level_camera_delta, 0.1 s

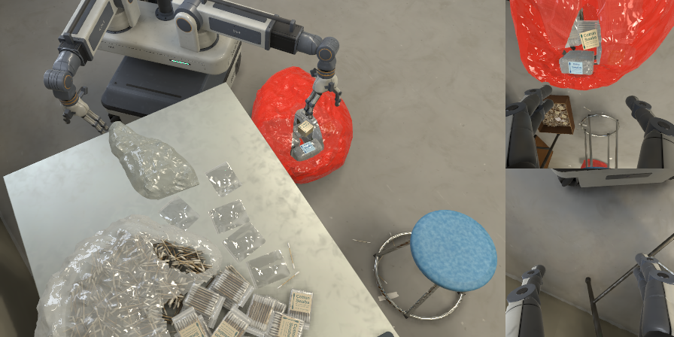R -609 1248 870, 0 100 0, 96 0 -27, 126, tips 0 -75 146, 12 74 147, -12 74 147. L 265 1244 944, 6 96 -26, 89 6 45, 108, tips 0 63 146, 12 -62 147, -12 -62 147. Camera 1597, 0 88 48, 100 0 0

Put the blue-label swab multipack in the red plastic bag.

L508481508503500502499t500500500i500500500m500500500
